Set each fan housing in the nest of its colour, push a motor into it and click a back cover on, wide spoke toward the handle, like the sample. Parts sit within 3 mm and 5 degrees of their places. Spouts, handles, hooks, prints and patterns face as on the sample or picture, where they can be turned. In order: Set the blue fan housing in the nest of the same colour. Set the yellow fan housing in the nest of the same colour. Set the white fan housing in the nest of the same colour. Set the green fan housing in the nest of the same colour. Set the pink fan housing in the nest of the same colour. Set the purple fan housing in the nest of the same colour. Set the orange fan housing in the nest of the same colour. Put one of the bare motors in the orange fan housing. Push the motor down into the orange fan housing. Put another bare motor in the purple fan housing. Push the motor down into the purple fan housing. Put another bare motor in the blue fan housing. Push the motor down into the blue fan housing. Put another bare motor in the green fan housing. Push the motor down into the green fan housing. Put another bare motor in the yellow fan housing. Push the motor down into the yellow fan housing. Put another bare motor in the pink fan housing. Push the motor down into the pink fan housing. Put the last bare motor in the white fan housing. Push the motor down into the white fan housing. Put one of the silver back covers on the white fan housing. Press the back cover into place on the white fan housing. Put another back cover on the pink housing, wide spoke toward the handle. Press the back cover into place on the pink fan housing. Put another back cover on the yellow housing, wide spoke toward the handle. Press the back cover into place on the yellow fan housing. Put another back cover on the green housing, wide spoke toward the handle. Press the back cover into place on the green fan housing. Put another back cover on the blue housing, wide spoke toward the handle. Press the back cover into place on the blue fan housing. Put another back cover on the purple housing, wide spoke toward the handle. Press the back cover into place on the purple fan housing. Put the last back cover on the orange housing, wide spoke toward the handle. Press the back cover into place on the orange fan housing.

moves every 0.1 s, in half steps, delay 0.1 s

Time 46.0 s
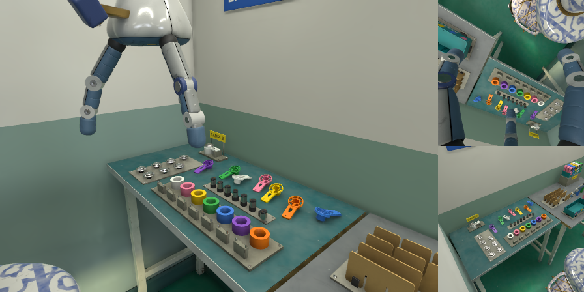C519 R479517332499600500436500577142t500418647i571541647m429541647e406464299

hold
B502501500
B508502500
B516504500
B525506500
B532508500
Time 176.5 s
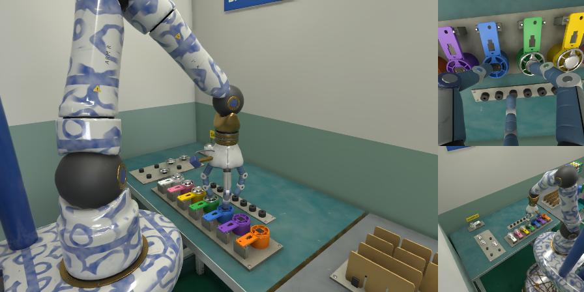C519 R501585409497600501495499600065t500460647i535520650m465520647e448467381

R445496599497534498500i500500497
R444498600500534500500
R442498599501534498500i501500498e455520551
R442500599501534498500e452524552
R442500599502534501500e455530551
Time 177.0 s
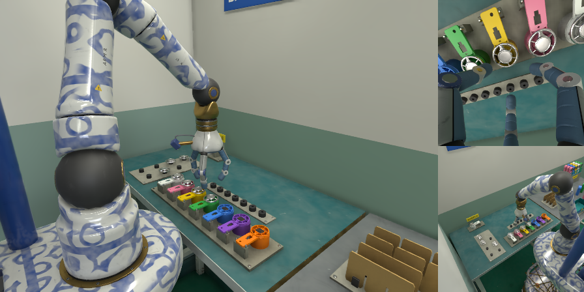C519 R486584434499600499525502597064t500460647i535520647m465520647e437472394

R444502600502536501500
R444502600502536501500
R444504600503534500500
R445508599503534500500
R445510599502534501500e464552553
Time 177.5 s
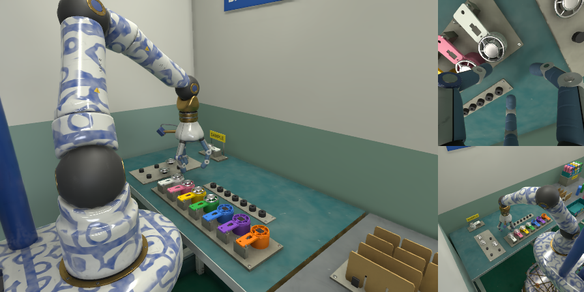C519 R471585459500600498554502584064t500460647i535520647m465520647e426483407

R444512600503534502500e465556554
R444512600503534502500e472560551
R445512599502536501500
R446514597503534500500
R453518584503530500500
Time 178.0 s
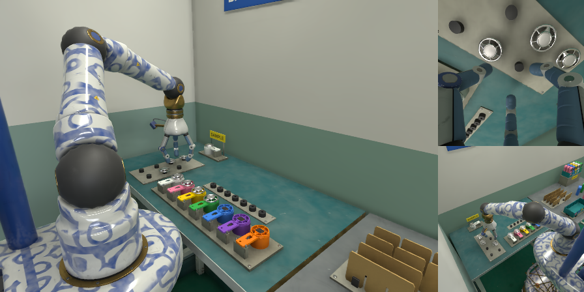C519 R456588485499600498578502563065t500460647i535520647m465520647e419499421

R464518566502524501500
R483510537
R495502514503504502500
hold
hold
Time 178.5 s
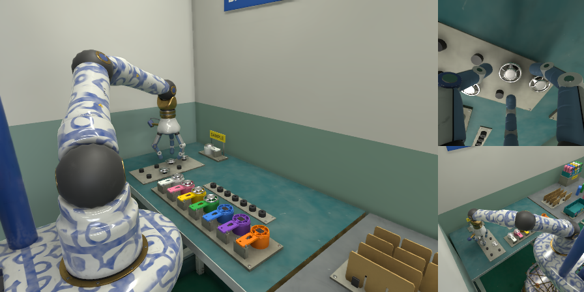C519 R449591497499600499586502552065t500460647i535520647m465520647e419506426

R501520498501504498500t500503500i497499500m503499500
R500536497501508498500t500505500i495498500m504497500
R498532499t500505500m504497500
R500514500502502501500t500505500i495497500m504497500
Rt500505500i496497500m505498500
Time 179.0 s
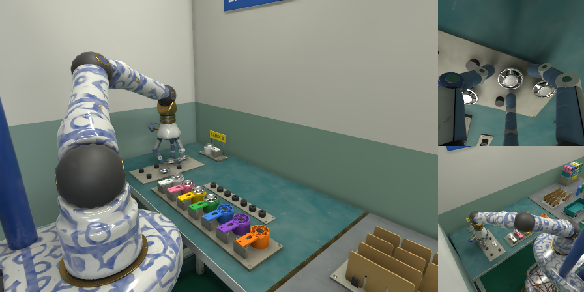C519 R449596496499600499587501549055t500465647i531518647m469518647e418508426

Rt500505500i496497500m505498500
Rt500505500i495497500m505498500
Rt500505500i495497500m504497500
R500496500t500505500i495497500m504497500
R500492500t500505500i495497500m504497500
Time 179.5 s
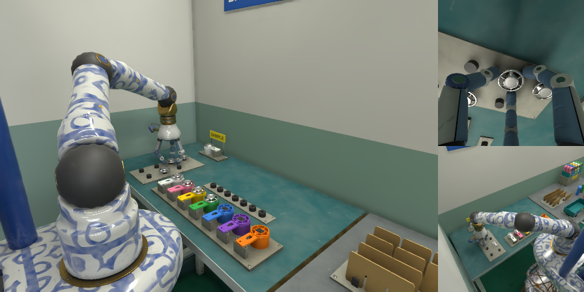C519 R449596496499600500587501548040t500472647i524514647m475514647e419508426

R500474497t500502499i497498499m503498499e495492494
R504454491500498500500t500505498i493496497m507496497e495480486
R519448464500486500500
R536454434500476500500
R546464414498470499500m506497498
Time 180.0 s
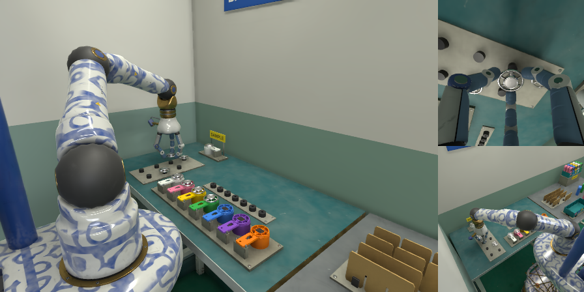C519 R452587492499600501584501554038t500473647i523513647m476513647e418499420

R549474407498466499500
R553484405498464499500e518440449
R552486402498464499500e522446449
R552490402497464500500e528448449
R553492400497466500500e533452448
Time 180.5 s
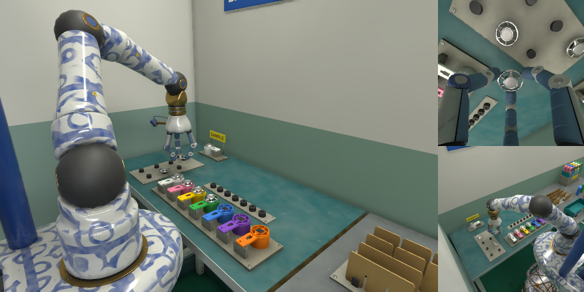C519 R465582467499600501563500577038t500473647i523513647m476514647e424482406

R555494401498466499500
R552494402498464499500
R553494400498464499500
R555496401498464499500
R555498401498464499500e539472447
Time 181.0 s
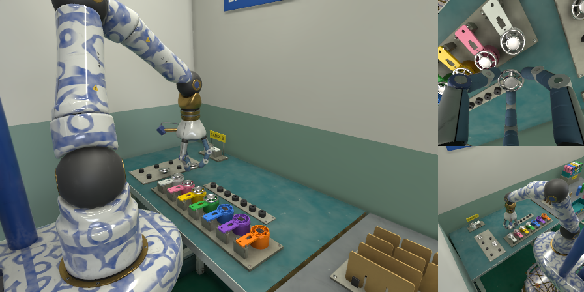C519 R479580441498600501536499593038t500473647i523513647m476514647e436471390

R553500400497464498500
R552502402497464498500
R555504401498464499500
R555506401498464499500
R553508405498466499500
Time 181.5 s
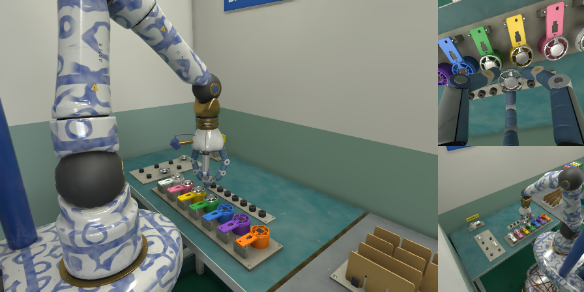C519 R493581416498600501504499600038t500473647i523513647m476513647e446465375

R545510419498470499500
R535514436497478498500i494495497
R522510464497488498500
R509504487
hold
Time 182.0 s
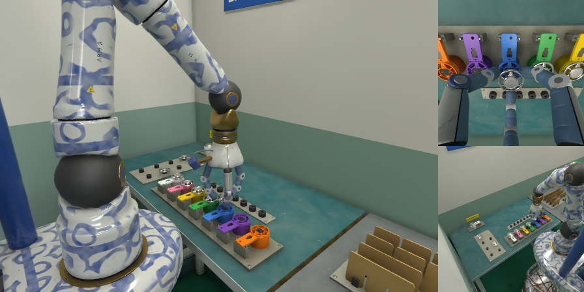C519 R502583400499600501484499599038t500473647i523513647m477514647e450465372

hold
R500500500500500500500
R500502500
R500512500500502500500e495506526
R497524500497502500500e496510542
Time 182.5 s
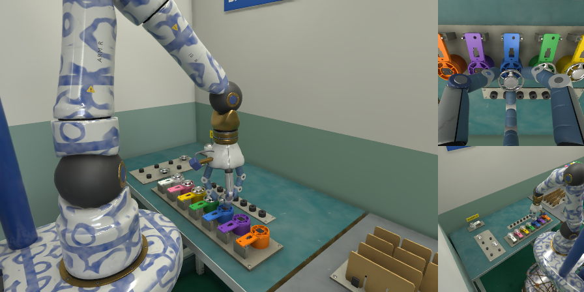C519 R502584400499600500484499599038t500473647i523513646m477514647e450465375

R497526500
R498520499
R500514500
R500508500
R500504500
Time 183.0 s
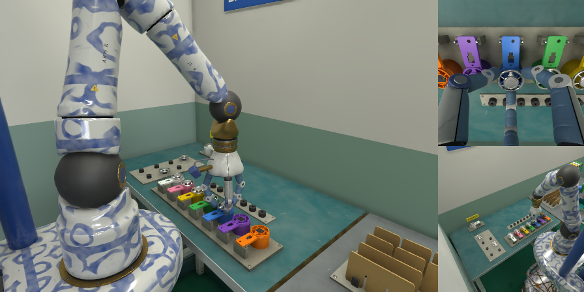C519 R502589400499600499484501599038t500473647i523513646m477514647e450467381

hold
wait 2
R500500500t500503499i497498499m503498499
R500502500t500501500i499500500m501500500
Rt500499500i501500500m499501500
Rt500498500i501501500m498501500
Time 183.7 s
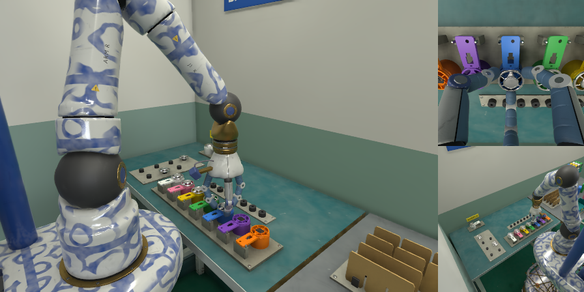C519 R502590400499600499484501599039t500473647i524513647m476514647e450468382

Rt500497500i502501500m498501500
R500498500t500497500i502501500m497501500
R500486500t500492500i507504500m493504500
R504476498t500490500i509506500m491505500
R519476491
R537484487
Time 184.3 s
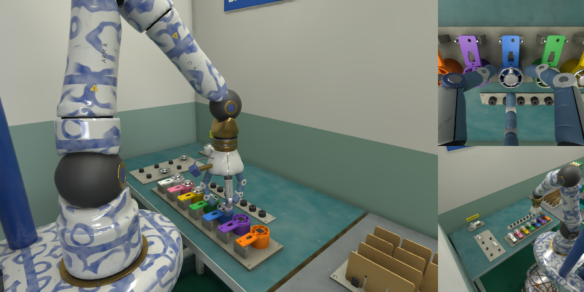C519 R502587400499600499484500599059t500462647i532518647m468519647e450466378

R545494483
R542504484503500500500
R527516490
R510524497
R503528500498500499500
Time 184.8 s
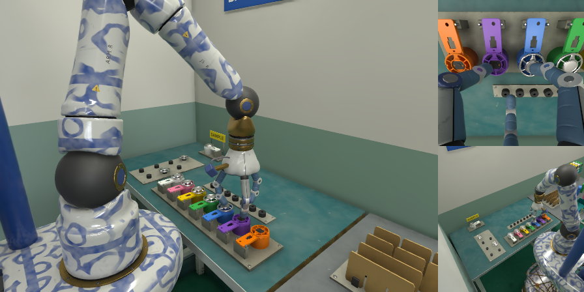C519 R511586397498600501484499599065t500460647i536521646m465520647e455468383

R503532500
R503530500
Ri499500505
hold
Ri499499507
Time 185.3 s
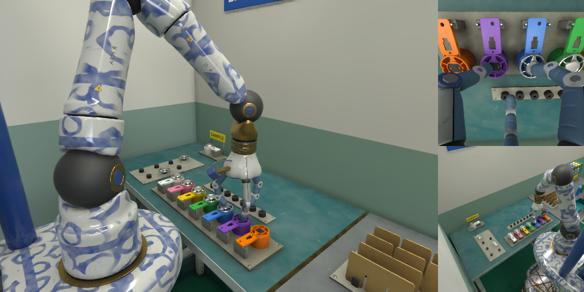C519 R511588397495600502485497599065t500460647i536521642m465520647e457469385

R503520500
R503500500i499499508e482498501
R498482506
R483482540496502492500
R467488575498506493500i499500500
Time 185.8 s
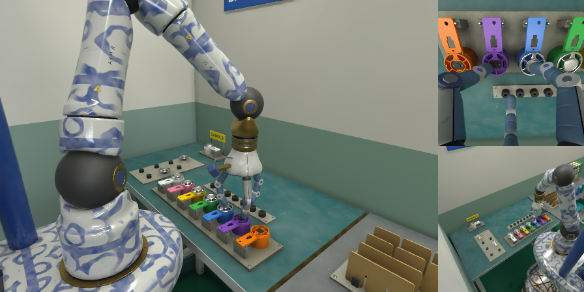C519 R511585398497600501485498599065t500460647i535520650m465520647e453468383

R457498595498506496500i500500497
R455502598498506499500
R455502598500506500500e470514545
R455502601503506500500i500500499e468518546
R455504598502504501500i500500499
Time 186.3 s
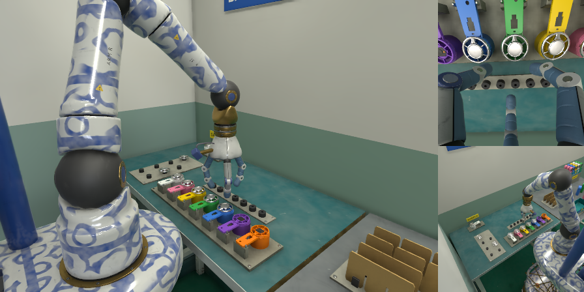C519 R499585422499600499490501600065t500460647i535520648m465520647e444471393

R455504598502504501500
R457504600502506501500
R457504600502506501500e473530547
R458504598502506501500e472534549
R456504597503506500500e474536545
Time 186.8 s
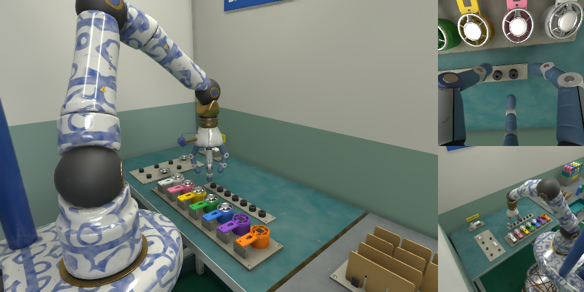C519 R488586448499600499495501600064t500460647i535520647m465520647e437479405

R455506598503506500500e477538545
R457506600502504501500e481542546
R457506600502504501500e484546545
R459504596502506501500e487548545
R458504598503506500500e490552545
